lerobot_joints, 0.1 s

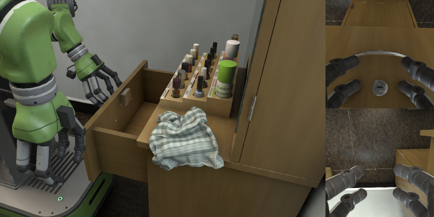R joints 24 -13 62 65 117 151 3, 452 -362 212, 0 0 -100, 0 100 0, 37, tips 19 -27 147, 18 27 147, -18 26 147, -18 -27 146. L joints -55 -40 40 98 0 -94 -5, 357 3 121, 57 0 -82, 0 100 0, 54, tips 19 35 147, 18 -35 146, -18 -35 146, -18 35 146. Torso joints 617. Base. Camera 725 -613 564, -24 78 -57, 95 30 1
{"right_j1.pos": 23.8, "right_j2.pos": -13.0, "right_j3.pos": 62.3, "right_j4.pos": 64.6, "right_j5.pos": 117.1, "right_j6.pos": 151.2, "right_j7.pos": 3.4, "right_grip.pos": 30, "right_thumb_x.pos": 18.7, "right_thumb_y.pos": -26.8, "right_thumb_z.pos": 146.6, "right_index_x.pos": 18.4, "right_index_y.pos": 26.6, "right_index_z.pos": 146.8, "right_middle_x.pos": -18.4, "right_middle_y.pos": 26.2, "right_middle_z.pos": 146.7, "right_ring_x.pos": -18.4, "right_ring_y.pos": -26.7, "right_ring_z.pos": 146.5, "left_j1.pos": -55.3, "left_j2.pos": -39.5, "left_j3.pos": 39.7, "left_j4.pos": 97.9, "left_j5.pos": -0.3, "left_j6.pos": -93.9, "left_j7.pos": -5.5, "left_grip.pos": 43, "left_thumb_x.pos": 18.7, "left_thumb_y.pos": 35.1, "left_thumb_z.pos": 146.6, "left_index_x.pos": 18.4, "left_index_y.pos": -35.0, "left_index_z.pos": 146.4, "left_middle_x.pos": -18.4, "left_middle_y.pos": -34.6, "left_middle_z.pos": 146.4, "left_ring_x.pos": -18.4, "left_ring_y.pos": 34.8, "left_ring_z.pos": 146.4, "t1.pos": 617.3, "forward.pos": 0.0, "left.pos": 0.0, "turn_left.pos": 0.0}

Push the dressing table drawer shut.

{"right_j1.pos": 23.7, "right_j2.pos": -12.8, "right_j3.pos": 62.3, "right_j4.pos": 64.5, "right_j5.pos": 117.1, "right_j6.pos": 151.2, "right_j7.pos": 3.4, "right_grip.pos": 30, "right_thumb_x.pos": 18.7, "right_thumb_y.pos": -27.2, "right_thumb_z.pos": 146.7, "right_index_x.pos": 18.4, "right_index_y.pos": 26.6, "right_index_z.pos": 146.9, "right_middle_x.pos": -18.4, "right_middle_y.pos": 25.8, "right_middle_z.pos": 146.2, "right_ring_x.pos": -18.4, "right_ring_y.pos": -26.8, "right_ring_z.pos": 146.4, "left_j1.pos": -46.2, "left_j2.pos": -33.2, "left_j3.pos": 39.2, "left_j4.pos": 93.1, "left_j5.pos": 0.9, "left_j6.pos": -89.5, "left_j7.pos": -15.8, "left_grip.pos": 43, "left_thumb_x.pos": 18.7, "left_thumb_y.pos": 35.9, "left_thumb_z.pos": 146.7, "left_index_x.pos": 18.4, "left_index_y.pos": -35.8, "left_index_z.pos": 146.1, "left_middle_x.pos": -18.4, "left_middle_y.pos": -34.7, "left_middle_z.pos": 146.5, "left_ring_x.pos": -18.4, "left_ring_y.pos": 35.5, "left_ring_z.pos": 146.4, "t1.pos": 617.2, "forward.pos": 0.1, "left.pos": 0.1, "turn_left.pos": 0.0}
